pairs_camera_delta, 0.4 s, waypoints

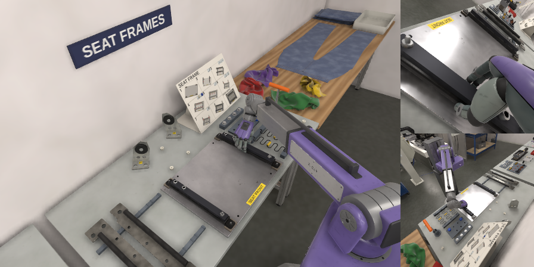R 229 67 1326, 11 77 63, -57 57 -60, 34, tips 15 24 122, 21 74 123, 5 73 123, -13 72 120, -27 71 108. Base. Camera 999, -4 -73 -68

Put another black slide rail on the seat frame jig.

position x=+0 y=+2 z=+1 rotation rx=-0.4 ry=+0.5 rz=-0.4 grip=-15 thumb thumb_x=+1 thumb_y=+21 thumb_z=-8 index index_x=+0 index_y=-9 index_z=-1 middle middle_x=+0 middle_y=-11 middle_z=-4 ring ring_x=+0 ring_y=-4 ring_z=-1 | base forward=+0 left=+0 turn_left=+0.0
